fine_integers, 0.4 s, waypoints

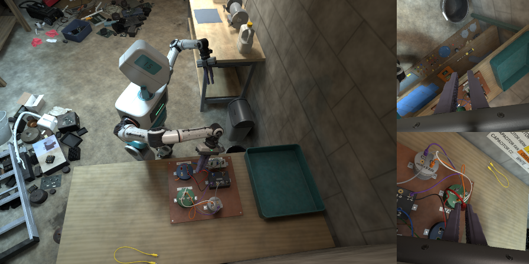R 534 -254 285, -6 -61 -79, -71 -53 46, 11. L 354 365 320, 45 -36 -82, 89 18 41, 20. Base. Camera 637 -676 1411, -16 49 -86, 92 39 6
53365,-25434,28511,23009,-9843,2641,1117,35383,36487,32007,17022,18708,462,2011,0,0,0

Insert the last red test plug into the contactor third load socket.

62313,-22351,25448,21904,-13933,5701,0,35390,36500,31999,17021,18716,421,2011,-2,-5,-4
